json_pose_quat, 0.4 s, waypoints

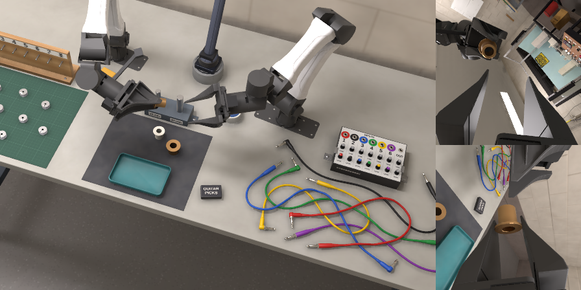R 337 -9 227, 4 94 -33, 11 33 94, 34. L 315 83 213, 61 -80 1, 70 53 -47, 54. Camera 1238 493 1562, -53 -18 -83, -41 91 6
{"right": {"position": [0.337, -0.009, 0.227], "rotation": [0.018, -0.058, -0.815, -0.577], "gripper": 0.034}, "left": {"position": [0.315, 0.083, 0.213], "rotation": [0.540, 0.149, 0.688, -0.461], "gripper": 0.054}}

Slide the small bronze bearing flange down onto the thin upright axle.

{"right": {"position": [0.341, 0.001, 0.248], "rotation": [0.061, -0.121, -0.756, -0.640], "gripper": 0.024}, "left": {"position": [0.321, 0.056, 0.222], "rotation": [0.590, 0.124, 0.618, -0.504]}}
